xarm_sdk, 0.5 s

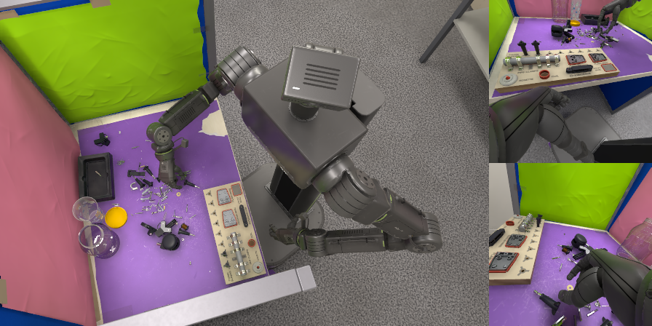R 325 -202 62, -27 34 -90, 78 62 0, 11, tips 13 23 105, 12 56 105, 5 37 62, -9 34 55, -18 33 50. L 120 127 41, -48 -49 -73, -88 30 38, 81, tips 13 10 103, 18 -89 104, 3 -90 105, -11 -90 102, -24 -88 86. Base. Camera 457 249 1385, -25 -26 -93, -79 61 4
right.set_servo_cartesian([324.9, -201.7, 62.3, -180.0, -25.5, 128.5])
right.set_gripper_position(119)
right.move_thumb(12.6, 22.6, 104.8)
right.move_index(12.4, 56.3, 105.3)
right.move_middle(5.5, 36.6, 62.0)
right.move_ring(-8.6, 34.1, 55.4)
right.move_little(-18.1, 33.3, 50.0)
left.set_servo_cartesian([119.9, 126.6, 41.4, 152.5, -35.0, -92.4])
left.set_gripper_position(850)
left.move_thumb(12.7, 10.4, 103.3)
left.move_index(17.7, -89.0, 104.3)
left.move_middle(3.3, -89.5, 105.3)
left.move_ring(-10.5, -90.1, 102.1)
left.move_little(-23.7, -87.9, 85.7)
base.move(0.0, 0.0, 0.0)

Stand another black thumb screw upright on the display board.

right.set_servo_cartesian([312.3, -196.8, 46.0, -179.8, -26.1, 124.9])
right.set_gripper_position(120)
right.move_thumb(12.4, 22.1, 104.7)
right.move_index(12.1, 56.0, 105.2)
right.move_middle(5.4, 36.8, 62.1)
right.move_ring(-8.6, 34.2, 55.3)
right.move_little(-18.0, 33.3, 50.1)
left.set_servo_cartesian([120.0, 126.7, 41.3, 152.6, -35.0, -92.4])
base.move(-0.1, -0.1, 0.0)
